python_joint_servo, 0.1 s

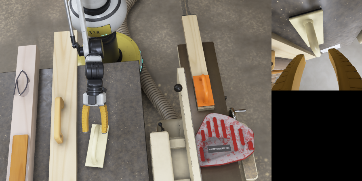R joints -2 38 140 -13 36 22, 798 -1 957, 81 -10 -57, 18 98 9, 62. Torso joints 79. Camera 1313 209 2349, -44 -2 -90, 7 100 -5
arm.servo_j([-0.043, 0.670, 2.436, -0.224, 0.629, 0.379])
arm.gripper.move(0.062)
torso.move(0.079)

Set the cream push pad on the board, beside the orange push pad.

arm.servo_j([-0.034, 0.751, 2.440, -0.217, 0.610, 0.372])
